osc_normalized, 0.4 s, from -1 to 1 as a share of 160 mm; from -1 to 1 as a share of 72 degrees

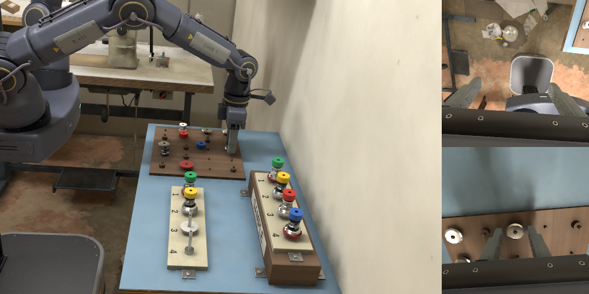R 615 -154 881, 0 0 -100, -2 -100 0, 41. L 356 207 1123, 0 0 -100, 0 -100 0, 110. Base. Camera 430 -1270 1451, 13 88 -46, 99 -9 11

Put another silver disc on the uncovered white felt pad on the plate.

[0.000, -0.001, -0.025, 0.000, 0.000, 0.000, 0.57, 0.000, 0.000, 0.000, 0.000, 0.000, 0.000, -1.00, 0.000, 0.000, 0.000]
